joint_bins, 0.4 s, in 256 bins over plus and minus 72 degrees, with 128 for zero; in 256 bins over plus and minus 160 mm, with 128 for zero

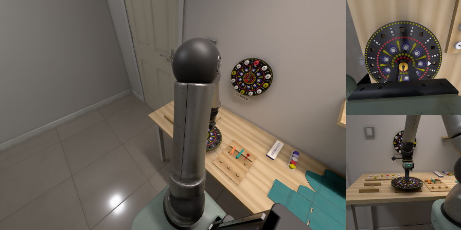R joints 36 20 -30 129 17 35 -83, 214 -341 58, 0 0 -100, 7 -100 0, 23. Torso joints 459. Base. Camera -6 97 672, 53 -46 -72, -66 -76 0

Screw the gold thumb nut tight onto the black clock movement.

111 133 108 128 142 131 195 0 128 128 128 128
